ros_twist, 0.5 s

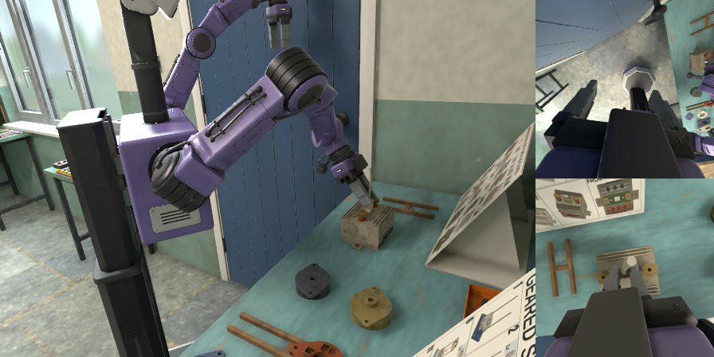R 541 -189 112, 33 -47 -82, -82 -57 0, 22. L 509 300 503, 0 0 -100, 0 -100 0, 94. Base. Camera 25 -925 543, 29 88 -37, 94 -34 -8

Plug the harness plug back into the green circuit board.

right_twist: {linear: {x: -0.002, y: 0.007, z: -0.001}, angular: {x: 0.00, y: 0.00, z: 0.00}}
right_gripper: {position: 0.000}
left_twist: {linear: {x: 0.000, y: 0.000, z: 0.000}, angular: {x: 0.00, y: 0.00, z: 0.00}}
left_gripper: {position: 0.094}
cmd_vel: {linear: {x: 0.000, y: 0.000}, angular: {z: 0.000}}
